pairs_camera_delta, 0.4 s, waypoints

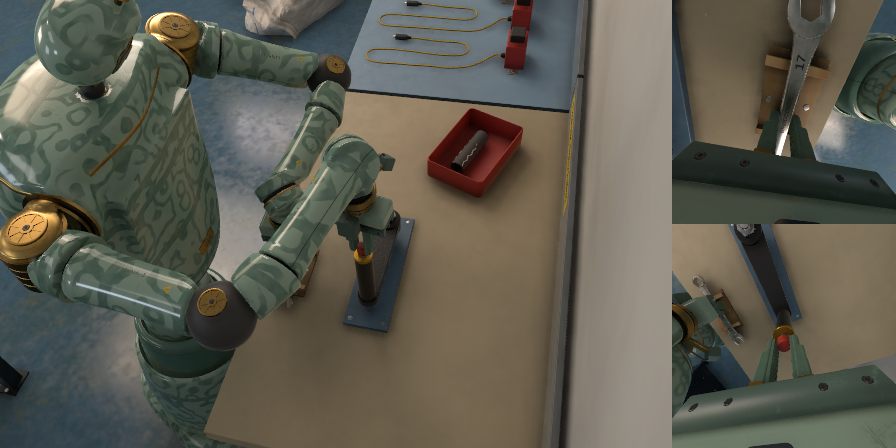R 44 36 1127, 11 61 79, 91 26 -33, 17. L -80 69 1376, 11 60 79, -96 -14 24, 17. Base. Camera 1955, -11 -61 -78

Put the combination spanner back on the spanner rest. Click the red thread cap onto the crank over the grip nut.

R: position x=+2 y=+8 z=+11 rotation rx=+0.0 ry=+0.0 rz=-0.1 grip=-17 | L: position x=+0 y=+0 z=+0 grip=-17 | base forward=+0 left=+0 turn_left=+0.0
